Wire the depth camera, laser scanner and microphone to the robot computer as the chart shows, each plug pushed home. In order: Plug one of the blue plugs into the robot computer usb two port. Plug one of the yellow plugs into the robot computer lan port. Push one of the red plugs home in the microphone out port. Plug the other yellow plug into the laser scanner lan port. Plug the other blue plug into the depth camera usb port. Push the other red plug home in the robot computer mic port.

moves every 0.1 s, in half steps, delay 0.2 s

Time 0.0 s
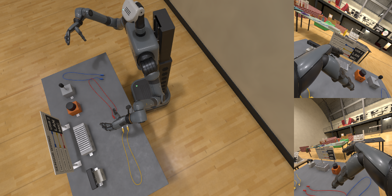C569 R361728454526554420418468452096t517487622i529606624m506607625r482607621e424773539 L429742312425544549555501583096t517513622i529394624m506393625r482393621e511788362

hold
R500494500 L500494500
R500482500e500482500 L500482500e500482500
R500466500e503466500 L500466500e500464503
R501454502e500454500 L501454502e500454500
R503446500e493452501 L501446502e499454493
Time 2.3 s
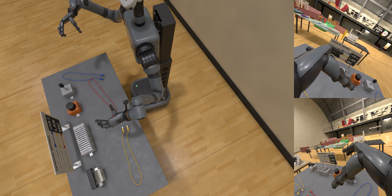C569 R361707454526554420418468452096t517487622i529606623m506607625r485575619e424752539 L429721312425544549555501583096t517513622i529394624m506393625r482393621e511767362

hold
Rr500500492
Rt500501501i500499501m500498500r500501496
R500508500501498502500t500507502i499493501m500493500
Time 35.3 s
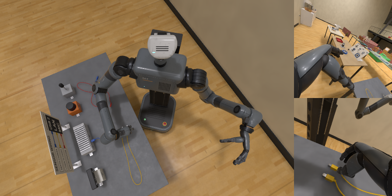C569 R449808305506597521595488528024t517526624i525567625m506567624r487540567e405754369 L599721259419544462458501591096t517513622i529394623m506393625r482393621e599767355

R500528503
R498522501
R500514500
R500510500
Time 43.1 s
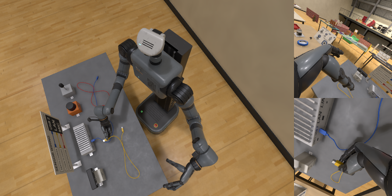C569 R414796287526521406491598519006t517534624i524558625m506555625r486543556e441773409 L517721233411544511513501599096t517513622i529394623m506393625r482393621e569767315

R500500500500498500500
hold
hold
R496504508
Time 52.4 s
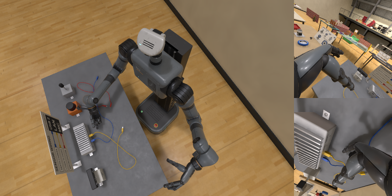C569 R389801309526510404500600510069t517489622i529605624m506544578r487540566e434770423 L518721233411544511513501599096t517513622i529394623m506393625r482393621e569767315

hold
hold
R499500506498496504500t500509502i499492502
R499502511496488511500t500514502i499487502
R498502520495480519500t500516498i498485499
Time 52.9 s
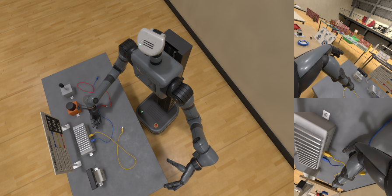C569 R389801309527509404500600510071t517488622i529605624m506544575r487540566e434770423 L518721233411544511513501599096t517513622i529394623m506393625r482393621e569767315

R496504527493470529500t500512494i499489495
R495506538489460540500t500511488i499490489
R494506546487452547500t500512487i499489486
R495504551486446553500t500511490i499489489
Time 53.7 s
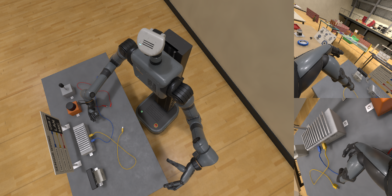C569 R389803325567526430447582479022t517520608i526572609m506544575r487540566e428764435 L518721233411544511513501599096t517513622i529394623m506393625r482393621e569767315

R499504550486444555500
R502504550486444555500t500501500
R503504552487442554500t500503500
R503502552487442554500t500503500
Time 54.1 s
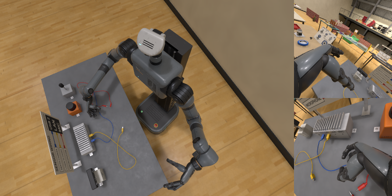C569 R389805337575551457434553446015t517523607i526566609m506544575r487540566e425759442 L518721233411544511513501599096t517513622i529394623m506393625r482393621e569767315

R503502552485444554500i500497498m500500499
R505504550486444553500i500500499m500499500
R506504549486448550500i500501500m500499500
R506504542489456543500m500500501
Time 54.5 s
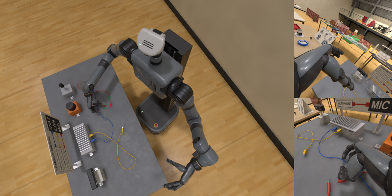C569 R389807349561577481448521417011t517526608i526564608m506544575r487540566e424754450 L518721233411544511513501599096t517513622i529394623m506393625r482393621e569767315

R504504533492464535500
R503502523495474522500m500501500
R501502514496484514500
hold
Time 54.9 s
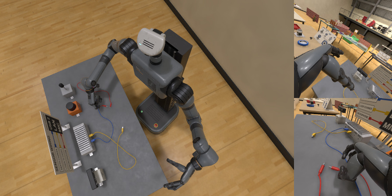C569 R390808358540591491473502404012t517527608i526566609m506544575r487540566e426750457 L518721233411544511513501599096t517513622i529394623m506393625r482393621e569767315

hold
R500500500500500500500
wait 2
R504506499
R509516498
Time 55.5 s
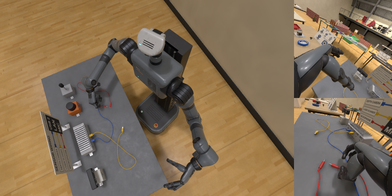C569 R390808359536593491477500403012t517527608i526566609m506544575r487540566e427749459 L518721233411544511513501599096t517513622i529394623m506393625r482393621e569767315

R513530497
R515538496
R512538496
R507534496
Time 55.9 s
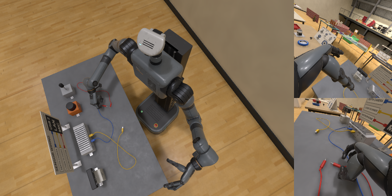C569 R392813358537593491477500403012t517527608i526566609m506544575r487540566e428750458 L518721233411544511513501599096t517513622i529394623m506393625r482393621e569767315

R504528499
R502524499
R500516500
R500510500
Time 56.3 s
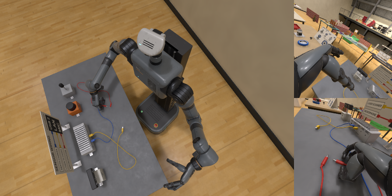C569 R393820358537593491477500403012t517527608i526566609m506544575r487540566e429753456 L518721233411544511513501599096t517513622i529394623m506393625r482393621e569767315

hold
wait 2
Rt500505501i500495500
R501504502
Ri499495500
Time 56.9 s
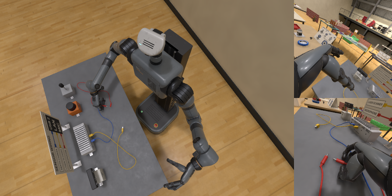C569 R393821358536593491477500403012t518527607i526566609m506544575r487540566e429754455 L518721233411544511513501599096t517513622i529394623m506393625r482393621e569767315

Ri499495500
Rt499501500i500495500
Rt499501500i500495500
Rt499502500i500495500
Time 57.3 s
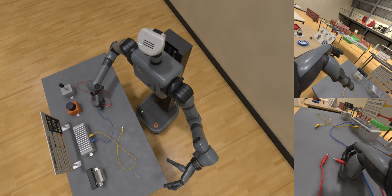C569 R393821358536593491477500403005t518531607i525560609m506544575r487540566e430754455 L518721233411544511513501599096t517513622i529394623m506393625r482393621e569767315

R500504500t499499500i500499499
Rt500503499i500496498m500500499r500500499
Rt500508498i499493496m500500497r500500497
Rt500510497i499491495
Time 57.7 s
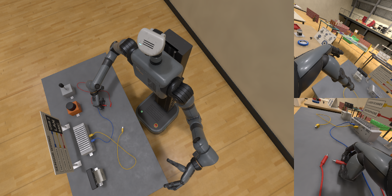C569 R393821358536593491477500403002t518532607i525555609m506544575r487540566e430754455 L518721233411544511513501599096t517513622i529394623m506393625r482393621e569767315

Rm500500497r500500497
R500502500t501509497m500500497r500500497
R500500500m500500497r500500497
R498494501m500500497r500500497
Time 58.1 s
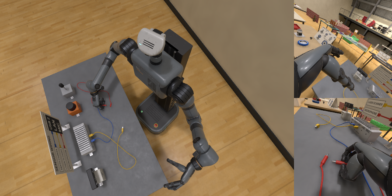C569 R393821358536593491477500403000t517533607i525554608m506544572r487540563e430754455 L518721233411544511513501599096t517513622i529394624m506393625r482393621e569767315

R498484501m500500497r500500497
R498472501502502499500t501506498i499494497m500500497
R498462504502508496500t501503499i499496498m500500497r500501498
R490458510502518490500m500500497
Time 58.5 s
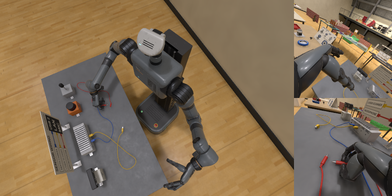C569 R393820358536593491477500403000t517534607i525554609m506544568r487540559e429753456 L518721233411544511513501599096t517513622i529394623m506393625r482393621e569767315

R484458518505532483500r500501499
R477462526508548475500r500502499
R471468531511562466500t502504498
R468476537511570463500t502505498i500495497
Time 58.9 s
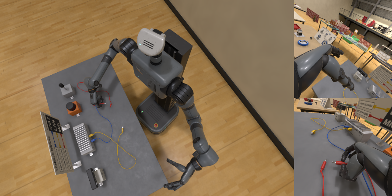C569 R392811360541590488464504407000t516533607i525554609m506544564r487541557e430750460 L518721233411544511513501599096t517513622i529394623m506393625r482393621e569767315

R466480541512574461500t502506498i500494497
R467484542514576460500t502507497i500493496m500501499
R469490541513578459500t502508497i499492496
R469494541513578459500t502509496i499491494
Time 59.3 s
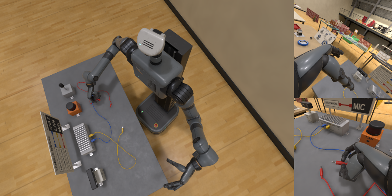C569 R385805367554579470427525436000t517533607i525554609m506544564r486543557e436749465 L518721233411544511513501599096t517513622i529394623m506393625r482393621e569767315

R469496541513576459500
R470498540514576460500
R470502540514576460500
R473506540514576460500
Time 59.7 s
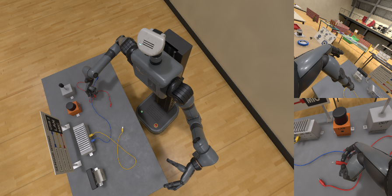C569 R378802375552566445417554487000t516533607i525554609m506545563r486543557e442750466 L518721233411544511513501599096t517513622i529394623m506393625r482393621e569767315

R473510540514578460500
R474512537514576460500
R474516534514574460500
R476516530512568464500
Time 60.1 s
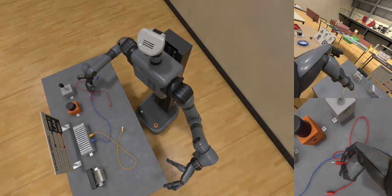C569 R372803383533559426444575535000t516533607i525554609m506545563r486543557e445753465 L518721233411544511513501599096t517513622i529394623m506393625r482393621e569767315

R480516526510558471500
R485512520508542478500
R490508513506528485500
R495506507504516492500t503506498i500494497
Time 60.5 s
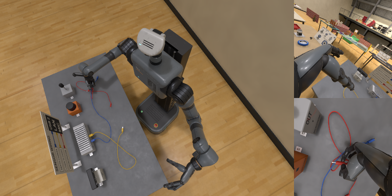C569 R366807390509560420490580559000t516533607i525554609m506545563r486543557e444757460 L518721233411544511513501599096t517513622i529394623m506393625r482393621e569767315

Rt503503499i500496498
R500500500
Rm500500501
Rt501504498
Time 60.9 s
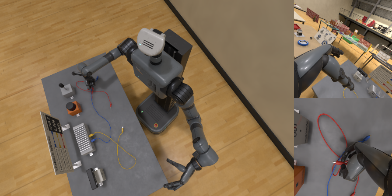C569 R364808392502561421504579561000t517533607i525554609m506545563r486543557e443758458 L518721233411544511513501599096t517513622i529394623m506393625r482393621e569767315

R497500505
R493500514500498500500
R483500527500496500500
R473500543500496500500
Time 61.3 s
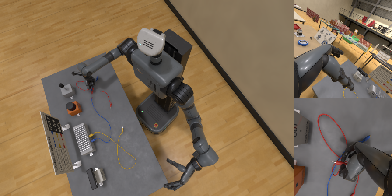C569 R364808393502561421504579561001t517533607i525554609m506545564r486543557e443758458 L518721233411544511513501599096t517513622i529394623m506393625r482393621e569767315

R466500551501494502500
R466500553500494503500
R470498548500494503500
R479500535501496502500
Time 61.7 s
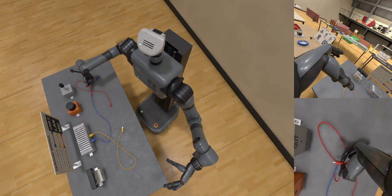C569 R359808401505562421502579562001t517533607i525554609m506545564r486543557e440756460 L518721233411544511513501599096t517513622i529394623m506393625r482393621e569767315

R488500517
hold
hold
hold
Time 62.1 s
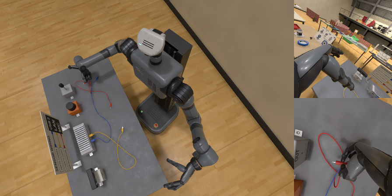C569 R354808408506562422499579562001t517533607i525554609m506545564r486543557e438754461 L518721233411544511513501599096t517513622i529394623m506393625r482393621e569767315

R491502495
R477502488500502500500
R459504479498504501500
R447506473
